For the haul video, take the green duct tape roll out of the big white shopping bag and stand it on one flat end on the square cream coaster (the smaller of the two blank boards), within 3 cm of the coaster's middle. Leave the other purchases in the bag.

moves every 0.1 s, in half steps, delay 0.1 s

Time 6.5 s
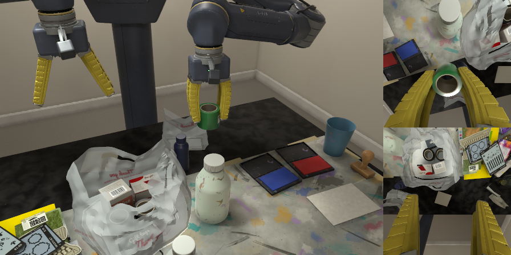C533 R439571397500600500405500470110e363523437 L509596420502599490402500482047e578554472

L412506554502506501500e457508463
L409512549502506501500e448512459
L409516543e440516458
L407520536500504500500e431520460
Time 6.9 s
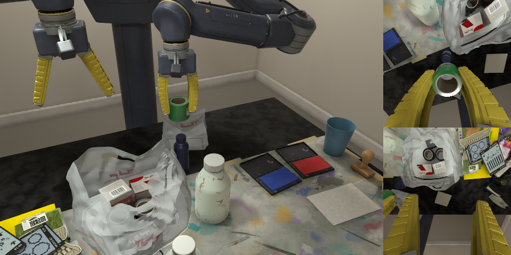C533 R439571397500600500405500470110e363523437 L487598433502600490401501487047e565556462

L404526531499506502500e424526462
L405534523e418532466
L407538515502502501500e416536474
L408542507e414542481
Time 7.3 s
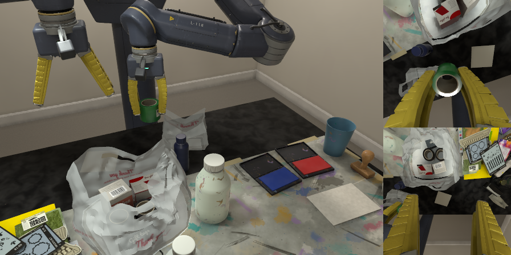C533 R439571397500600500405500470110e363523437 L469603438502599490401500489047e552561455

L410546499e414544488
L412550493e417548497
L416554488e419552506
L424552482e425548512
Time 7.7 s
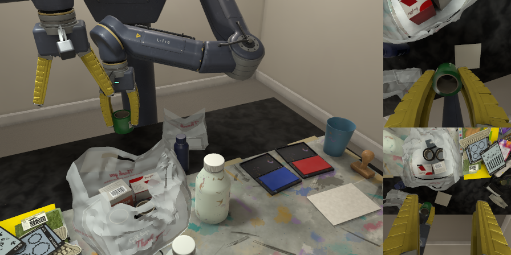C533 R439571397500600500405500470110e363523437 L449614438502600492401501490047e532570452

L433548481e433544515
L445540483
L456532486
L474520490
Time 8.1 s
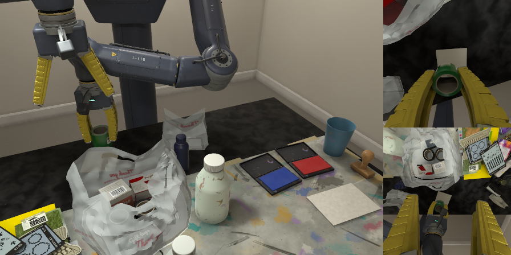C533 R439571397500600500405500470110e363523437 L434624435502600492401501490047e516579454

L489508495
hold
hold
L502502501
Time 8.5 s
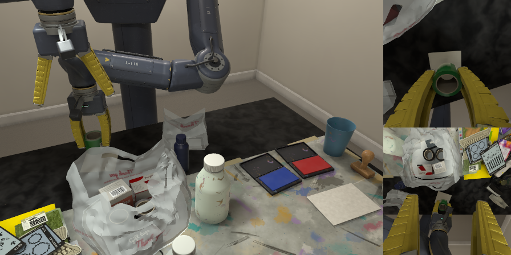C533 R439571397500600500405500470110e363523437 L430627433501600491401500490047e513581455

L503516499499502502500
L503532499
L503538499
L502534501498500499500
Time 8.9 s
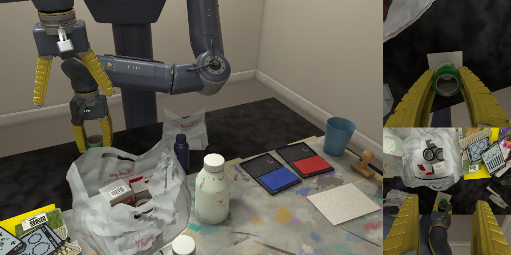C533 R439571397500600500405500470110e363523437 L430631433501600491400500491047e513583457

L502528501
L500522500e499518516
L500512500
hold
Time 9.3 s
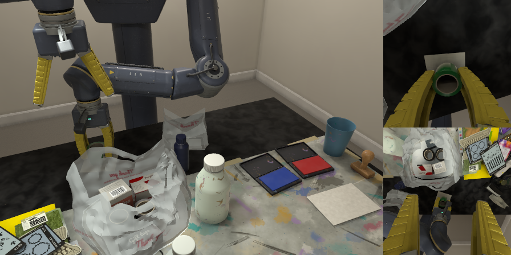C533 R439571397500600500405500470110e363523437 L430637433501600491400500491047e513587461

hold
L500500500500500500540
L500500500500500500540
L500500500500500500540
L500500500500500500538
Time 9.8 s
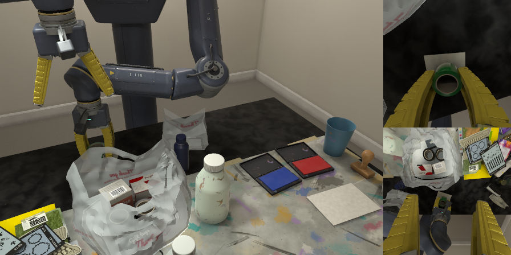C533 R439571397500600500405500470110e363523437 L430637433501600490400500491056e513588461

hold
hold
hold
hold
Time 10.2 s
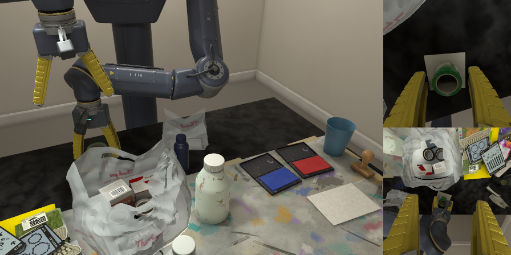C533 R439571397500600500405500470110e363523437 L430637433501600490400500491088e513588461

L500496500
L499478502
L500454506
L502430513
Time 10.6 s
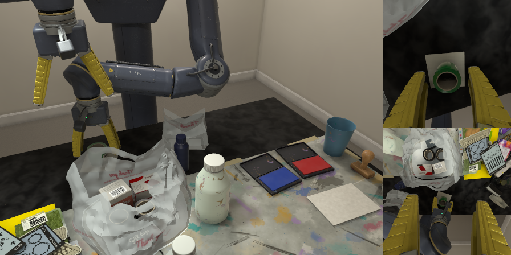C533 R439571397500600500405500470110e363523437 L430634434501599490400500491088e513587460

L504418520
L508420530e513444460
L511430537e513448466
L512446535
